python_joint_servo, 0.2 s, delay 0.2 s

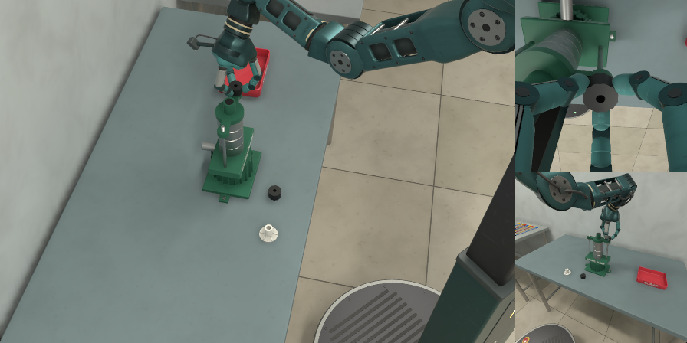R joints -12 41 59 40 -100 93, 566 175 253, 1 0 -100, 27 -96 0, 25, tips 0 -21 152, 18 10 151, -19 11 152. Torso joints 834. Base. Camera -355 781 1363, 49 -36 -79, -59 -81 0
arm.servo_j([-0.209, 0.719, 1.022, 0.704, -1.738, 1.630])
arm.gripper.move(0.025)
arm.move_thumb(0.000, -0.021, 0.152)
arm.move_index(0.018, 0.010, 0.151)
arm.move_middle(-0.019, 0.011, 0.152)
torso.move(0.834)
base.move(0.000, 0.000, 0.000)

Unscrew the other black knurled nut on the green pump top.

arm.servo_j([-0.222, 0.860, 0.744, 0.648, -1.897, 1.211])
arm.gripper.move(0.028)
arm.move_thumb(0.000, -0.022, 0.152)
arm.move_index(0.019, 0.011, 0.151)
arm.move_middle(-0.020, 0.012, 0.152)
